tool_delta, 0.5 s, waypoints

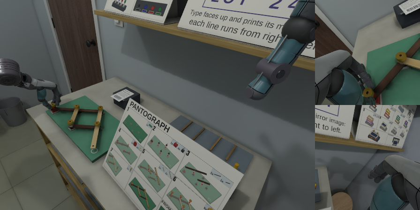R 192 88 174, 0 100 -1, 100 0 7, 119, tips 21 -14 152, 30 130 154, 6 130 155. L -523 544 731, -1 100 0, -35 0 -94, 16, tips 22 -40 152, 34 -77 154, 8 -76 154. Base. Camera 609, 3 58 81, 100 -6 0

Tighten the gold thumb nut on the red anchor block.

R500500500t500500500 L499499500501501547485t499490497i499506498m500507498 B500500500
